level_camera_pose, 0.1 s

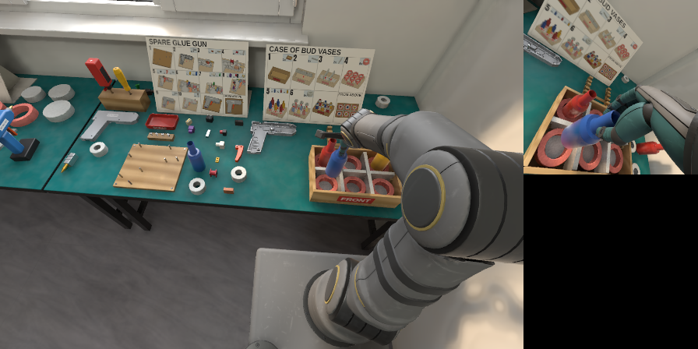R 240 545 441, 0 100 0, 45 0 89, 17, tips 12 24 104, 18 54 105, 4 53 105. Base. Head 4 57. Camera 770, 0 84 54, 100 0 0
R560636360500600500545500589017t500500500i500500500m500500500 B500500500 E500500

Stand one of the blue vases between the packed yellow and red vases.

R574638368501600500561500579002t501516495i499491497m500493497
